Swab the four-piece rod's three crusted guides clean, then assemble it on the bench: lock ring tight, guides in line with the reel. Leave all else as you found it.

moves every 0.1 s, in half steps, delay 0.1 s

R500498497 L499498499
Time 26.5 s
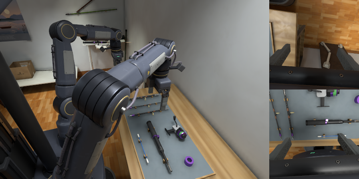C536 R522605377500600500531500405110e481546311 L469623482500600500468500595110e418546425

R500494497 L499492499
R499480499e500482500 L497480497e500482500
R497462497e500464500 L498462496e500464500
R497450497e500454500 L500448497e500454500
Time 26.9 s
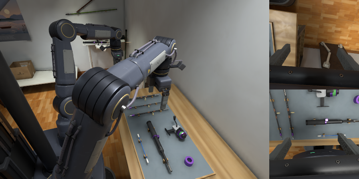C536 R522601377500600500531500405110e481543311 L469619482500600500468500595110e418543425

R500446497e501456501 L500444497e500456500
R500450497e500458503 L499448499e500456500
R500454497e500456500 L499452499e500456500
R497466497e500458500 L500466497e503458503
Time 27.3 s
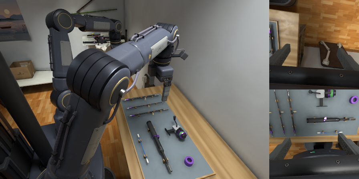C536 R522590377500600500532500405110e481534311 L469608482500600500468500595110e418533425

R497480497e501468499 L500480497e503468503
hold
R500500497
hold
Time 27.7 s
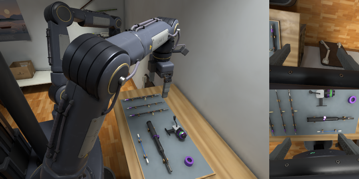C536 R522588377500600500531500405110e481529311 L469606482500600500468500595110e418529425

hold
hold
B500504498
B500513495
B501526491
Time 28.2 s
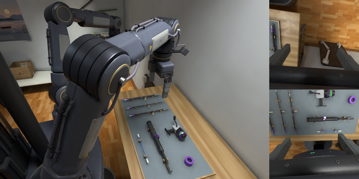C536 R522588377500600500531500405110e480530312 L470606482500600500469500595110e418529427

B501537487
B501548482
B502555479
B502562477
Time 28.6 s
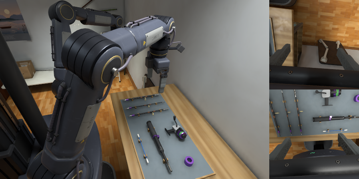C536 R519588389500600500527500404110e474530327 L471606496500600500473500596110e417529445

B502566476
R498498499 B502569475
B503570475
B503568475
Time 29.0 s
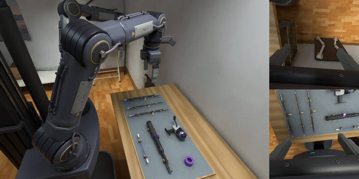C536 R515588409500600500520500402110e465530350 L474606518500600500480500598110e417529472

B502562477
B502558478
B502550482
B501542485
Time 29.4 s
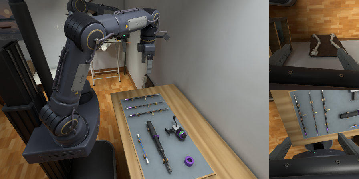C536 R513588427500600500514500401110e460529371 L480606539500600500486500599110e419529495

B500530489
B500519492
hold
hold
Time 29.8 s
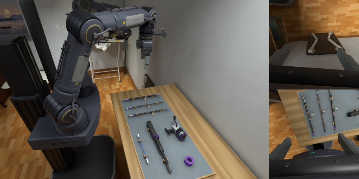C536 R512588435500600500511500401110e458529378 L482606548500600500489500599110e420529503

L498498496
hold
hold
hold
